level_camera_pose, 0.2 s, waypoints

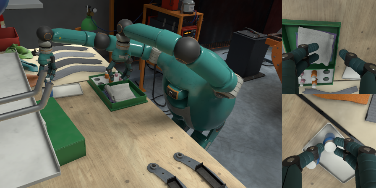R -438 576 1077, -9 100 3, 33 0 95, 17, tips 0 -17 145, 12 17 146, -12 17 146. L -70 500 988, -11 99 0, -85 -9 -51, 39, tips 0 29 145, 12 -28 146, -12 -28 146. Base. Camera 654, 4 51 86, 100 -7 0
R390644519491600503533500595017t500500500i500500500m500500500 L482625497489599500415491449039t500500500i500500500m500500500 B500500500

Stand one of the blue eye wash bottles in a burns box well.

R390644519491600503533500595000t500507497i500494498m500493498 Lt500499500i500501500
